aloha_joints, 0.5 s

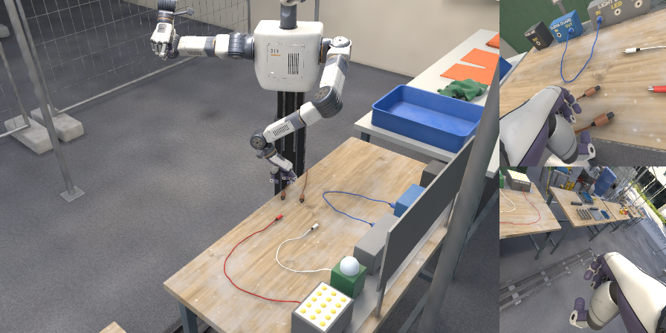R joints -51 79 106 120 99 -105 20, 318 -460 528, 0 0 -100, 100 0 0, 20, tips 17 22 106, 17 71 108, 6 44 75, -10 40 66, -22 39 59. L joints 78 -1 -124 83 -106 94 8, 463 42 47, 18 0 -98, 3 -100 0, 19, tips 16 -23 106, 17 -71 108, 6 -43 74, -10 -40 66, -22 -39 60. Torso joints 848. Base. Camera 1982 254 1221, -80 -19 -57, -20 98 -3
[1.364, -0.026, -2.158, 1.447, -1.857, 1.634, 0.137, 0.20, 0.016, -0.023, 0.106, 0.017, -0.071, 0.108, 0.006, -0.043, 0.074, -0.010, -0.040, 0.066, -0.022, -0.039, 0.060, -0.897, 1.379, 1.853, 2.092, 1.724, -1.841, 0.349, 0.21, 0.017, 0.022, 0.106, 0.017, 0.071, 0.108, 0.006, 0.044, 0.075, -0.010, 0.040, 0.066, -0.022, 0.039, 0.059, 0.848, 0.000, 0.000, 0.000]

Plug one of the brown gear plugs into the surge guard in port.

[1.251, -0.023, -2.133, 1.286, -1.962, 1.608, 0.039, 0.20, 0.016, -0.023, 0.106, 0.017, -0.071, 0.108, 0.007, -0.043, 0.073, -0.010, -0.041, 0.067, -0.021, -0.039, 0.060, -0.897, 1.377, 1.853, 2.092, 1.724, -1.840, 0.347, 0.21, 0.017, 0.022, 0.106, 0.017, 0.071, 0.108, 0.006, 0.044, 0.075, -0.010, 0.041, 0.066, -0.022, 0.039, 0.059, 0.849, 0.000, 0.000, 0.000]
